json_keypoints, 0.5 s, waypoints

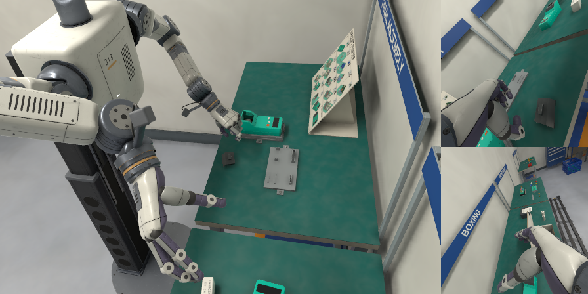R 491 -462 503, 83 4 -56, -11 -97 -23, 96, tips 15 -12 123, 21 106 124, 4 106 125, -13 107 122, -28 104 102. L 363 217 88, 26 0 -97, -82 53 -22, 24, tips 16 -20 106, 17 -74 108, 6 -43 74, -10 -40 66, -21 -39 60. Camera 618 -739 961, -23 70 -68, 97 22 -9
{"right": {"points": [391.3, -466.0, 570.0, 497.0, -405.5, 515.9, 484.1, -517.7, 489.4], "thumb": [14.9, -12.0, 123.1], "index": [21.1, 105.7, 124.2], "middle": [3.9, 106.3, 125.3], "ring": [-12.5, 106.7, 121.6], "little": [-28.1, 104.4, 102.2]}, "left": {"points": [332.0, 217.0, 204.1, 345.4, 228.4, 83.4, 381.4, 204.9, 93.2], "thumb": [16.2, -19.8, 106.0], "index": [16.5, -74.4, 107.7], "middle": [6.3, -43.4, 74.3], "ring": [-9.9, -40.2, 66.0], "little": [-21.4, -39.2, 59.9]}}

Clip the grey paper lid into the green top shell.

{"left": {"points": [341.6, 192.4, 173.6, 342.4, 211.1, 53.0, 361.5, 171.5, 55.1], "thumb": [16.1, -19.6, 106.0], "index": [16.6, -74.6, 107.4], "middle": [6.3, -43.5, 74.2], "ring": [-9.9, -40.2, 66.1], "little": [-21.5, -39.4, 59.3]}}
